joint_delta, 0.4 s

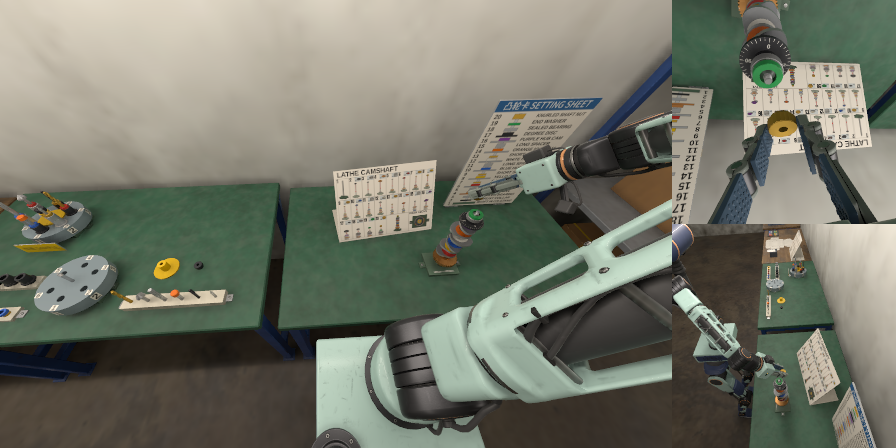R joints 88 20 39 108 28 52 -95, 425 -294 386, 51 26 -82, -45 89 0, 33. Torso joints 435. Base. Camera -4 130 805, 62 -4 -78, -6 -100 0

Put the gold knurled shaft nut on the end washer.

R523511489500495513468491 B500500500
